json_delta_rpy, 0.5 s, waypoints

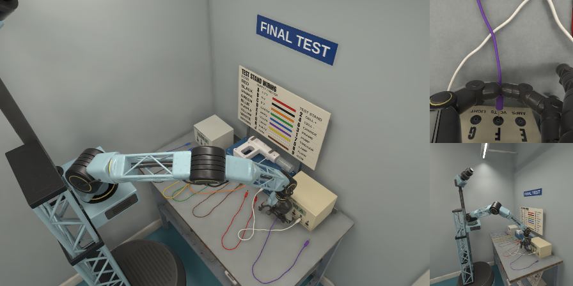R 691 -473 29, 2 0 -100, 0 100 0, 0, tips 0 -13 158, 30 95 176, 0 8 160, -30 95 176. Camera -34 -911 1326, 45 56 -69, 76 -65 -4

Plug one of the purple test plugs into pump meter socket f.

{"arm": {"position": {"x": 8.0, "y": -0.3, "z": 0.7}, "rotation": {"roll": 0.3, "pitch": 0.3, "yaw": 0.0}, "thumb": {"thumb_x": 0.0, "thumb_y": 6.0, "thumb_z": -3.0}, "index": {"index_x": 0.0, "index_y": -0.3, "index_z": 0.1}, "middle": {"middle_x": 0.0, "middle_y": -10.0, "middle_z": -6.0}, "ring": {"ring_x": 0.0, "ring_y": 0.2, "ring_z": -0.2}}}
